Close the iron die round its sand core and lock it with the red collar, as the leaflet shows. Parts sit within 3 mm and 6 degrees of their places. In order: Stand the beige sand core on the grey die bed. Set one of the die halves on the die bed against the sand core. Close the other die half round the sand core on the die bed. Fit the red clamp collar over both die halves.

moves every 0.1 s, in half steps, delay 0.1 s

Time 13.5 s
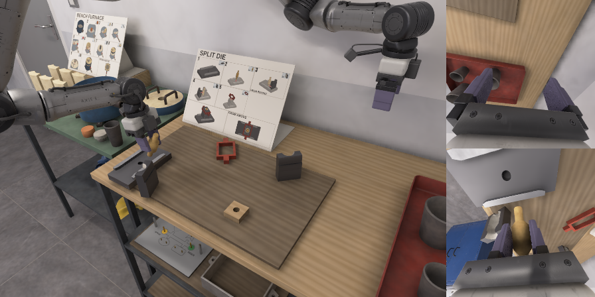C535 R430630446525595484558498582032e365563396 L592590425500600500557500582094e554548498

R443510529464498453500e462480541
R449520529467498456500e477490542
R462528520476498467500
R478532512487500479500
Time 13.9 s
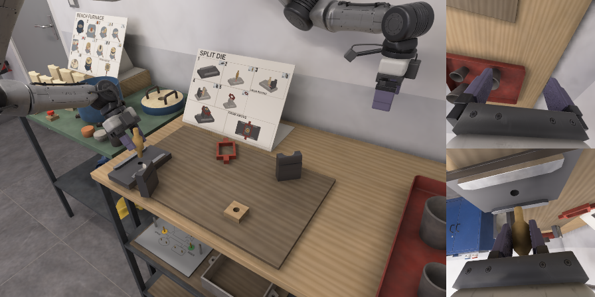C535 R419634452552578466556499583032e360560404 L592591425500600500557500582094e554548498

R493522502
R500508500497500497500
hold
R500500500
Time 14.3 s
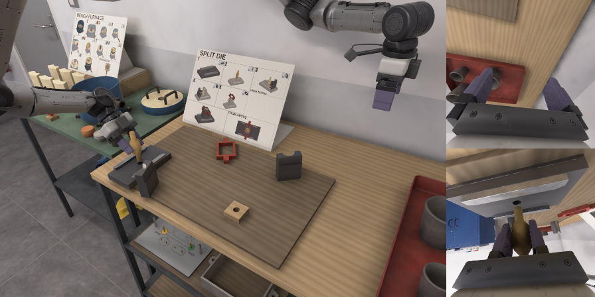C535 R418637452555575463556499583032e361561406 L592590425500600500557500582094e554548498

R500502500501500501500
R499508499
R499514499499500501500
R500520500
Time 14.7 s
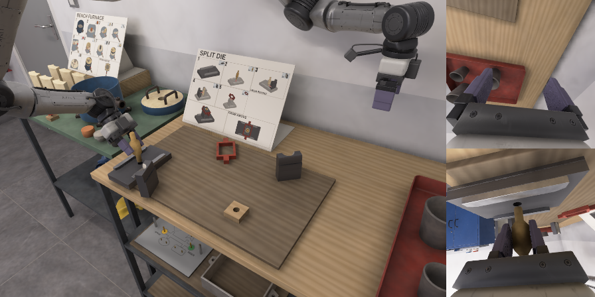C535 R418638452555575463556500583032e361561406 L592590425500600500557500582094e554548498

R501522501
R501522499
R499520499500500500515
R500514500
